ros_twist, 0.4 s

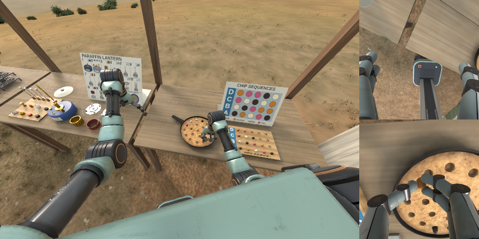R 460 -293 72, 0 0 -100, 41 91 0, 5, tips 0 -11 145, 12 11 146, -12 11 146. L 628 152 267, 0 0 -100, 0 -100 0, 126, tips 0 75 145, 12 -74 147, -12 -74 147. Base. Camera 128 -17 793, 59 -14 -79, -23 -97 0

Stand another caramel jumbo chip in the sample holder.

right_twist: {linear: {x: -0.073, y: -0.217, z: 0.030}, angular: {x: 0.00, y: 0.00, z: 0.00}}
right_gripper: {position: 0.000}
right_thumb: {thumb_x: 0.000, thumb_y: 0.000, thumb_z: 0.000}
right_index: {index_x: 0.000, index_y: 0.000, index_z: 0.000}
right_middle: {middle_x: 0.000, middle_y: 0.000, middle_z: 0.000}
left_twist: {linear: {x: 0.000, y: -0.001, z: 0.000}, angular: {x: 0.00, y: 0.00, z: 0.00}}
left_gripper: {position: 0.126}
left_thumb: {thumb_x: 0.000, thumb_y: 0.000, thumb_z: 0.000}
left_index: {index_x: 0.000, index_y: 0.000, index_z: 0.000}
left_middle: {middle_x: 0.000, middle_y: 0.000, middle_z: 0.000}
cmd_vel: {linear: {x: 0.000, y: 0.000}, angular: {z: 0.000}}
